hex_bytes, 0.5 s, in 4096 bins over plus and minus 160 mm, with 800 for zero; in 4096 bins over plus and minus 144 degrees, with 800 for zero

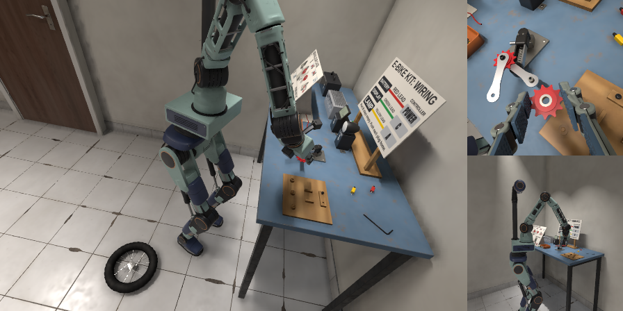R 317 544 641, 49 75 45, 66 1 -75, 44. Base. Camera 662, 7 66 75, 99 -11 0

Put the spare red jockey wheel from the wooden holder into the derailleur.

97474B9B282E802838B8D800800800
